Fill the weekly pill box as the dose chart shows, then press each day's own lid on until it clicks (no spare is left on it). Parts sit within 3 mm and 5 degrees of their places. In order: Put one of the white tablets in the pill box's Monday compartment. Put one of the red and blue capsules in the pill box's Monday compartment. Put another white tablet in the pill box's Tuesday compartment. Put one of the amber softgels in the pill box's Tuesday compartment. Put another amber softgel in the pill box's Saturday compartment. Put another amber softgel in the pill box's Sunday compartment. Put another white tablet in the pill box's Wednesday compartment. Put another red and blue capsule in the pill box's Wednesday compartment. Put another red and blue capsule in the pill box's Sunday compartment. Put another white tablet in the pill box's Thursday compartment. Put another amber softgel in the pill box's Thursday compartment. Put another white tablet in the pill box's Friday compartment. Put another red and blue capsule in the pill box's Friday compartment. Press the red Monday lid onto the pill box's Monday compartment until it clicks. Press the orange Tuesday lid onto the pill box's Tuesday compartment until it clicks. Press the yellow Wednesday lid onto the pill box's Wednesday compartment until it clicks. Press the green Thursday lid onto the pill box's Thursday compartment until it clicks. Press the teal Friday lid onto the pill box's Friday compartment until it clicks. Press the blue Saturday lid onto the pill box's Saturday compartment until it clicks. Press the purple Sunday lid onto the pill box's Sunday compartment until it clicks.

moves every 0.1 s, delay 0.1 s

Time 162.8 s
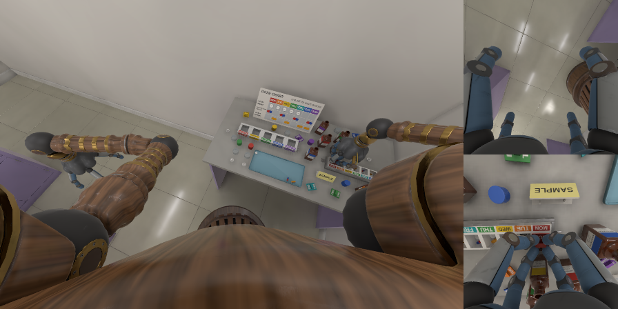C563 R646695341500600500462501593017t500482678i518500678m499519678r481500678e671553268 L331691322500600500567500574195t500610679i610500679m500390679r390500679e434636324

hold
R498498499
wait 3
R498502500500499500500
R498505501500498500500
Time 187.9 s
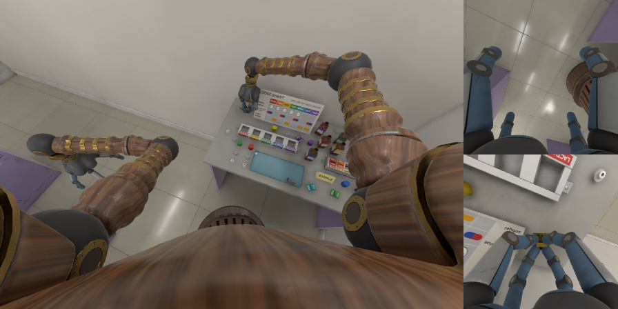C564 R527690429500600500430500572018t500481679i518499679m499518679r483500679e591577357 L332693321500600500567500574195t500610679i610500679m500390679r390500679e435637323

R528469480499502500500e531474492
R540481472499502500500t500507497i491503496m503491495r508496496
R546489469499502500500t500508496i490503495m504490494
R546490468499503500500m504489494r509496495e544487478
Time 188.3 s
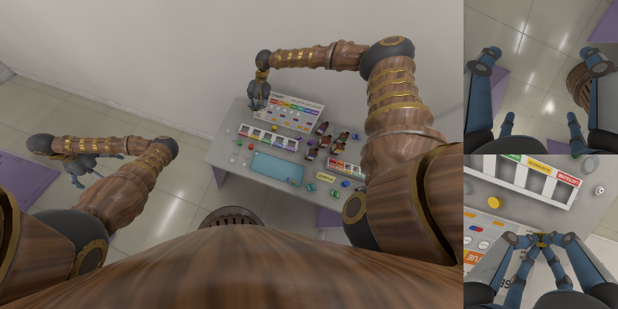C564 R540678420500600500432500573018t500481679i518499679m499518679r483500678e606565353 L332693321500600500567500574195t500610679i610500679m500390679r390500679e435636323

R546491468499503500500e542486477
R546491468499503500500m504490495e539486475
R545492468499503500500
R545492468499502500500
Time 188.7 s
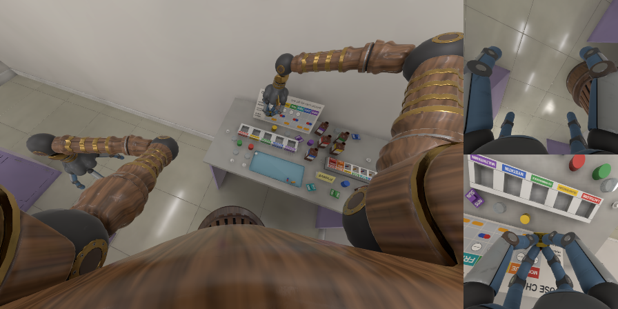C564 R560674406500600500436500577018t500481679i518499679m499518678r484500678e625558342 L332693321500600500567500574195t500610679i610500679m500390679r390500679e434636323

R545493468499502500500e534490470
R545493468499503500500e531487469
R545493468499503500500m504491495r507496496e530489467
R545494468499503500500t500507497i491503496m504492496r506496497e529491465
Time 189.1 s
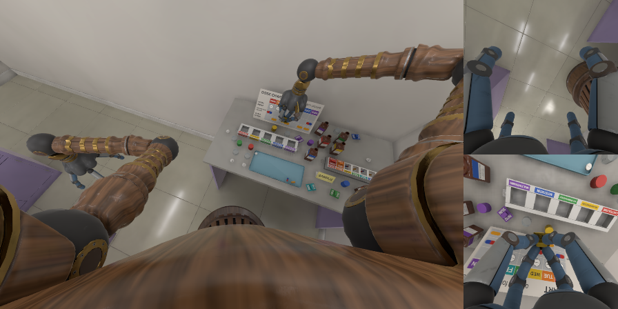C564 R580671393500600500439500579018t500481679i518499679m499518678r484500678e642552328 L332692321500600500567500574195t500610679i610500679m500390679r390500679e434636323

R545495468500503500500t500506497i492504496m504493497r505496497e526490465
R545496468500503500500e524492464
R544495468499502500500e522492463
R544496468499502500500i492503496e520492462
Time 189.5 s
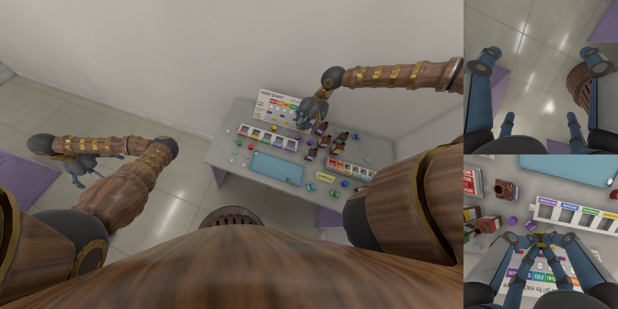C563 R600669379500600500442500581019t500481679i518500679m499519679r483500678e655547310 L332693321500600500567500574195t500610679i610500679m500390679r390500679e434636323

R544496468500503499500e519492460
R544498468500503499500e517493460
R544501468499502500500e514494462
R544505469499503500500e512498464
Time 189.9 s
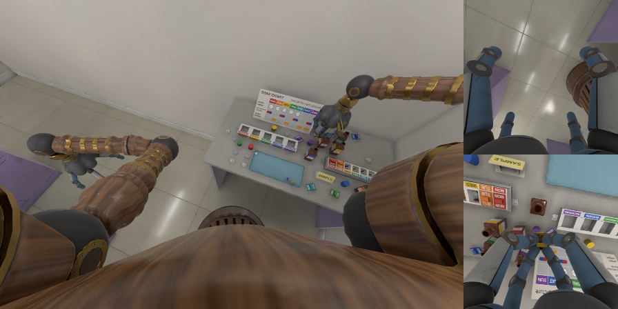C563 R619668366500600500445500583019t500481679i518500679m499519679r483500678e664543291 L331693322500600500567500574195t500610679i610500679m500390679r390500679e434636323

R542511470e511503466
R542516470500502499500e510507467
R541518470500503499500e508509470
R541518470500503500500e506508472
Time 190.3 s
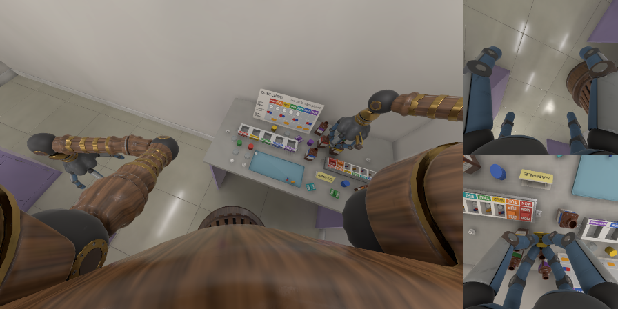C563 R639674353500600500448500585019t500481679i518500679m499519679r483500678e669544275 L331693322500600500567500574195t500610679i610500679m500390679r390500679e434636324

R541518470500502500500
R541519470500503499500
R538521471500503499500
R534523474500502500500e503515480
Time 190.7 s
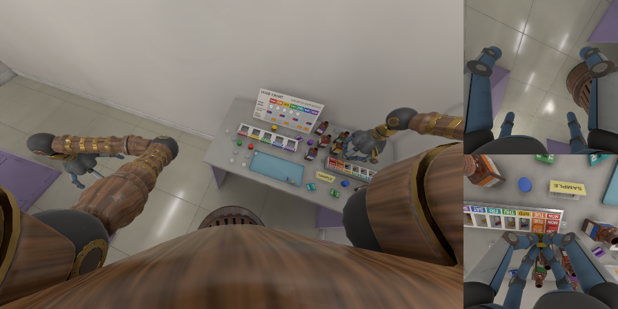C563 R657683340500600500452500588019t500481679i518500679m499519679r483500678e671547261 L331692322500600500567500574195t500610679i610500679m500390679r390500679e434636324

R523522483t500507497i491503496m505491496e502515490
R512520490500501499500e501514500
R504514496i490503495m505490495r507496497
R500508498i491503495m504491495r506496497
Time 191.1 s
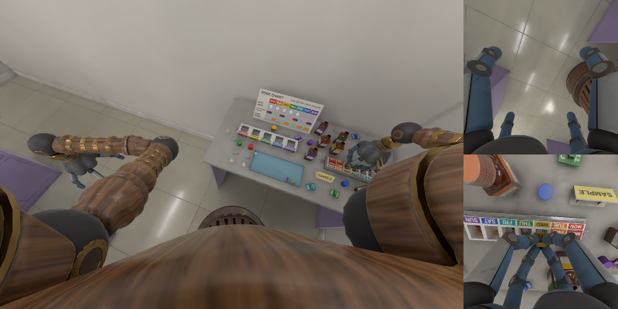C563 R666693334499600500453500588018t500481679i518500679m500519679r483500678e672554255 L331693322500600500567500574195t500610679i610500679m500390679r390500679e433636324

R499505499t500506497m504492496r505496498
R499504499
R499502499i492503496
R499501499
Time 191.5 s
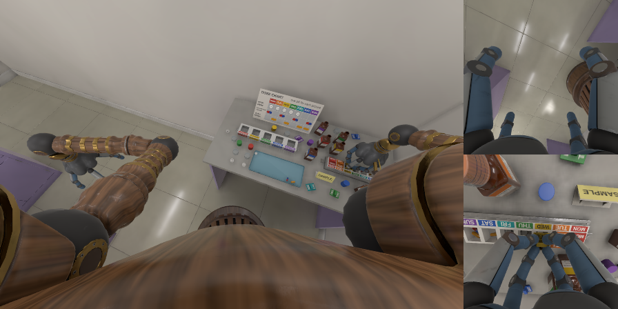C563 R666696334500600499453500588018t500481679i518500679m499519679r483500679e673557255 L331693322500600500567500574195t500610679i610500679m500390679r390500679e434637324

hold
hold
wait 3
R498499500
hold
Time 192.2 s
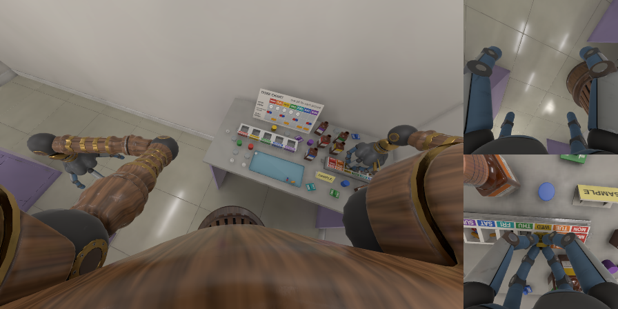C563 R666696334500600500453500589018t500481679i518500679m499519679r483500679e672557255 L331693322500600500567500574195t500610679i610500679m500390679r390500679e434637324

R498498499
hold
hold
R499502499
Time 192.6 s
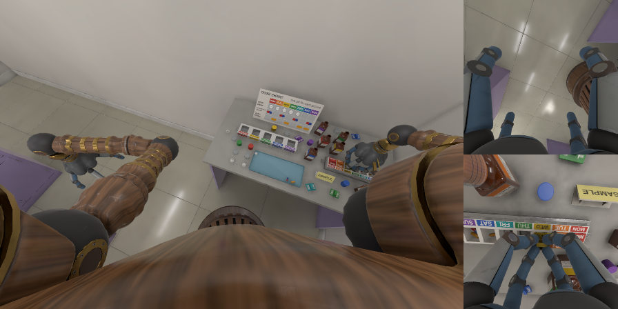C563 R666696334500600500453500589018t500481679i518500679m499519679r483500679e673557255 L331693322500600500567500574195t500610679i610500679m500390679r390500679e434637324

R500504499
R500505499
R500505499
R499507499
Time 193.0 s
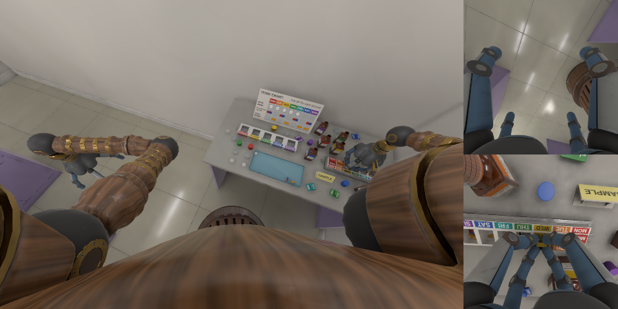C563 R666698334500600499453500589018t500481679i518500679m499519679r483500679e672559256 L331693322500600500567500574195t500610679i610500679m500390679r390500679e434637324

R499510498i492504496r506496497
R499514498t500507496i491501495m501491495r509500495
R499517499i490501495m501489495r510500495
R499518499t500508497i489501495r510500495
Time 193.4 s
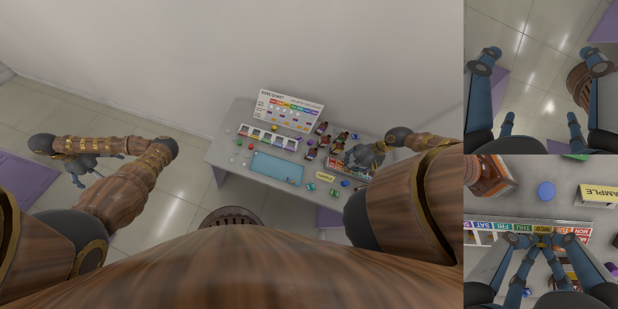C563 R667699335501600500454501589018t500481678i518499678m499518678r484500678e674560257 L332693322500600500567500574195t500610679i610500679m500390679r390500679e435637325

R499516499t500508497m501489495e500508504
R499511499e500504503 Le500499502
R499505499e501502500
R499499499e500498498
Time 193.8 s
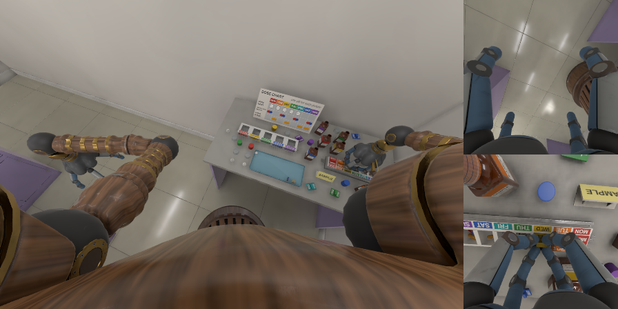C563 R667699335501600499453501588018t500481679i518499678m499518678r484501678e673559257 L332693322500600500567500574195t500610679i610500679m500390679r390500679e435637325

R499494498e500496498
R499493499
hold
hold
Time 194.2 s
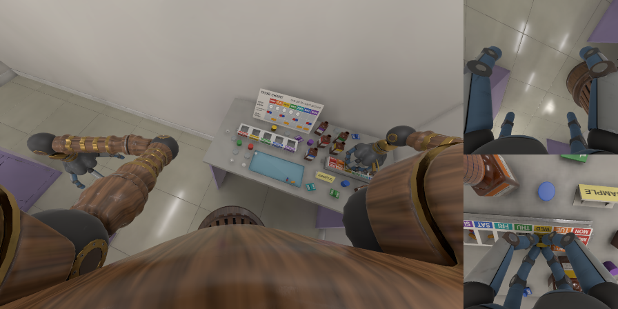C563 R666697334500600499453501588017t500481679i518499679m498518678r484501678e672558256 L331692322500600500567500574195t500610679i610500679m500390679r390500679e434636324

Rm503490495
hold
R499499499
hold
hold
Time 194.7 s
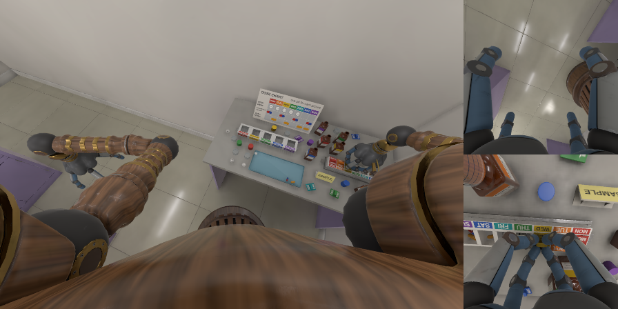C563 R666697334500600499453501589017t500481679i518499679m498518678r484501678e672558256 L331693322500600500567500574195t500610679i610500679m500390679r390500679e434636324

R499501499
R499502499t500506497i492501496m502492496r507498496
R499501499t500502499i497500499m501497499r502499499
R499500499t500499500i501500500m500501500r499500500
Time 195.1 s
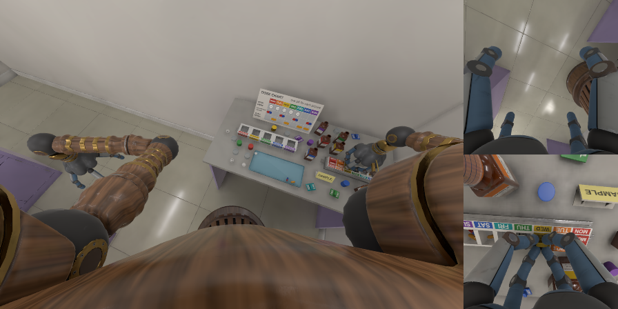C563 R666698334500600499453500589017t500481679i518499679m498518678r484501678e672559256 L331693322500600500567500574195t500610679i610500679m500390679r390500679e434636324

Rt500499500i501500500m500501500r499500500
Rt500498500i502500500m500502500r498500500
Rt500498500i502500500m501503500r498500500
Rt500495500i506501500m501506500r494499500
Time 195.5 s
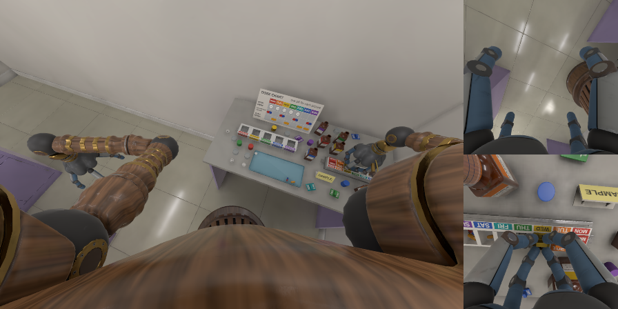C563 R666698334500600500453500589022t500479680i520499679m497520679r482502679e673559256 L331693322500600500567500574195t500610679i610500679m500390679r390500679e434636324

Rt500497500i505501500m502505500r494499500
hold
Rt500500499m501501500
R499497499t500499499m501501500r498499500
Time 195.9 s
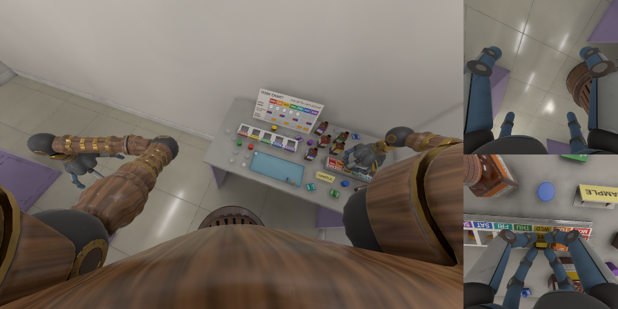C563 R666699334500600499453500589030t500475679i525500679m499525679r476501679e673559256 L331693322500600500567500574195t500610679i610500679m500390679r390500679e434636324

R497491496500496500500i501500500
R493484490500490500500t500499500
R485482478500478500500e499480489
R477484467500466500500e498476484
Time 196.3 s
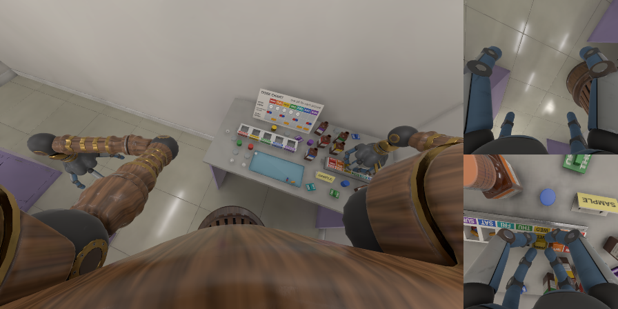C563 R664694331500600499444501583031t500475678i525500679m500525679r474500679e672556254 L331693322500600500567500574195t500610679i610500679m500390679r390500679e434636324

R472487462500460501500e498476481
R471490460500458501500e497478483
R472492460500457501500e496478486
R472495460500457500500e496478488
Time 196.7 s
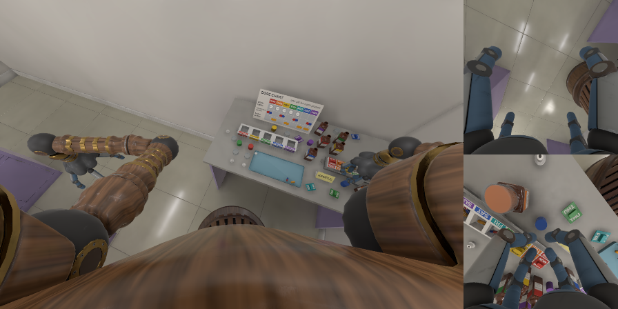C563 R652689315500600500406500535032t500475679i526500679m500525679r474500679e672545246 L331693322500600500567500574195t500610679i610500679m500390679r390500679e434636324

R473496461500459500500
R475499464499463501500
R482504475499474501500
R490507486499486500500
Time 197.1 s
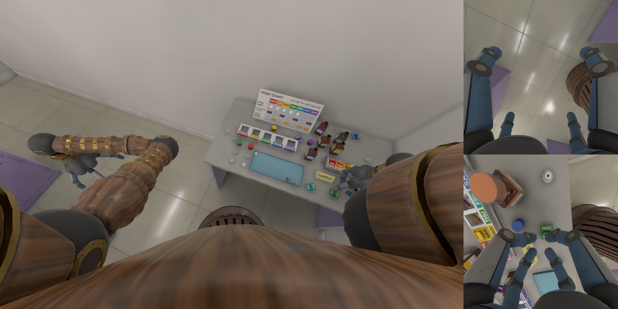C563 R642689299500600500403500477032t500475679i526500679m500526679r474500679e670537241 L331693322500600500567500574195t500610679i610500679m500390679r390500679e434636324

R495506494500494500500
R498502498500498500500
R499500498
hold
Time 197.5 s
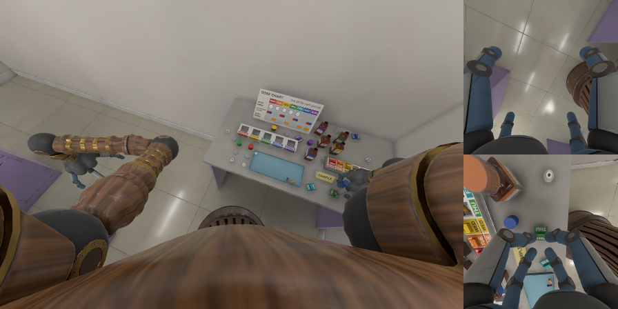C563 R640691297500600500405500468032t500475679i526500679m500526679r474500679e670538241 L331693322500600500567500574195t500610679i610500679m500390679r390500679e434636324

hold
hold
R498507500
R497516500
R497523500500501500500
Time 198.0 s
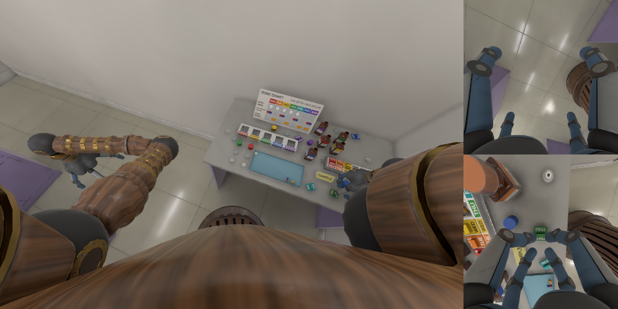C563 R640692297500600500405500468032t500475679i526500679m500526679r474500679e670539241 L331693322500600500567500574195t500610679i610500679m500390679r390500679e434636324

R497525500
R498520499
R498512499t500502500i496500499m500497500r502500500
R499506499t500504500i494500499m500495500r505500500
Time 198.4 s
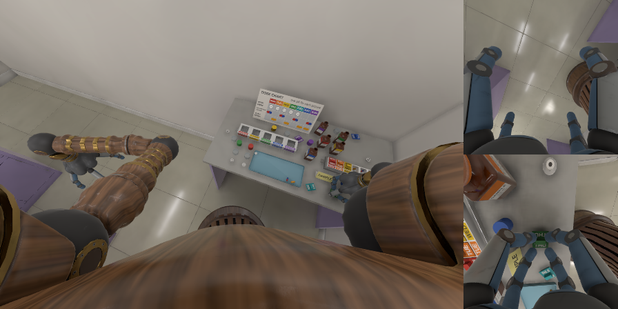C563 R638702297500600500405500469032t500475679i526500679m500526679r474500679e672550242 L331693322500600500567500574195t500610679i610500679m500390679r390500679e434636324

Rt500504500
R500501498t500504500i495500500m500495500r505500500
Rt500504500i498500500m500495500r505500500
R499501499t500499500i501500500m500501500r504500500
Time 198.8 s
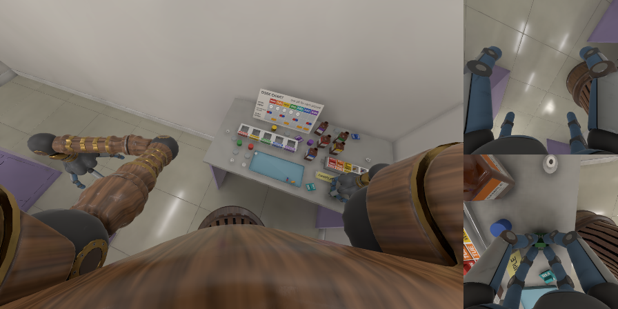C563 R639704297500600500405500469022t500479679i520500679m500520679r479500679e672552242 L331693322500600500567500574195t500610679i610500679m500390679r390500679e434636324

R499502499t500502499i496500498m500497498r503500498
Rt500505497i491501496m500492496r507500496
Rt500507496i488501494m500490495r508500495
R499497499t500506497i490500495
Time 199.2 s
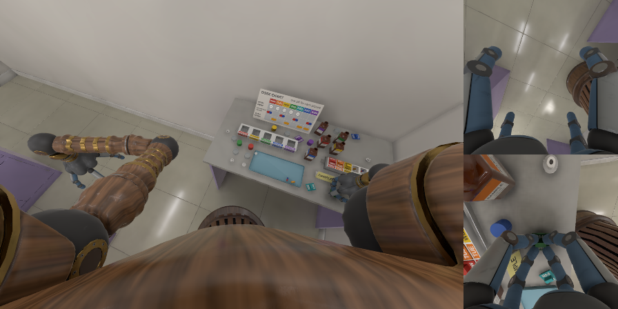C563 R639704297500600500405500469019t500480678i519500678m500519678r481500678e672552242 L331693322500600500567500574195t500610679i610500679m500390679r390500679e434636324

R499492499
R499484499
R499480499
R499482499
